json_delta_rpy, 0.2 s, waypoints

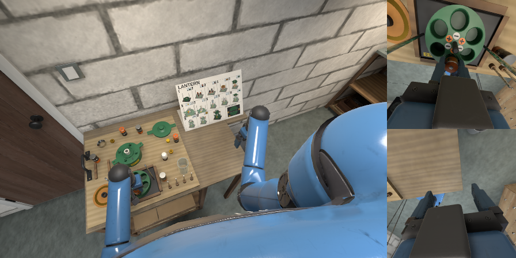R 405 -432 162, 0 0 -100, 0 -100 0, 94. L 392 149 91, 0 0 -100, -1 -100 0, 32. Base. Camera 97 -26 925, 52 -20 -83, -36 -93 0

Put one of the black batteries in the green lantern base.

{"right": {"position": {"x": -0.2, "y": 0.1, "z": 0.1}}, "left": {"position": {"x": -0.2, "y": 0.1, "z": -6.4}, "rotation": {"roll": -0.1, "pitch": -0.2, "yaw": 0.0}, "grip": 0.29}, "base": {"forward": 0.0, "left": 0.1, "turn_left": 0.0}}
